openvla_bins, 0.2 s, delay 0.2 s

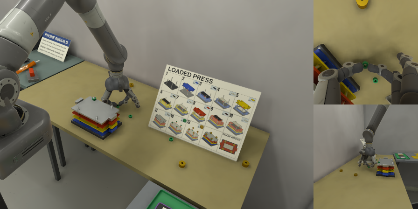R -195 4 1280, -5 80 59, 91 -21 36, 10, tips 0 -18 159, 30 95 176, 0 14 160, -30 95 176. Base. Camera 794, 7 -81 -58

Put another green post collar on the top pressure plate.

129 119 120 128 128 128 0 128 128 128 128 128 128 128 128 128 128 128 128 128 128 128
